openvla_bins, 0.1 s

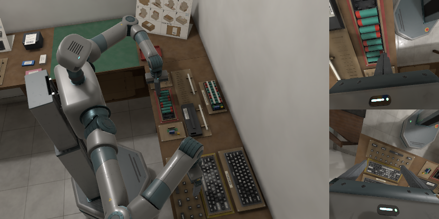R 102 294 1202, 3 60 80, -37 -73 57, 128. L -41 -106 1777, 4 60 80, -98 17 -8, 0. Base. Camera 2191, -4 -60 -80

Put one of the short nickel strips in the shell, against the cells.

128 128 128 128 128 128 255 128 128 128 128 128 128 28 128 128 128
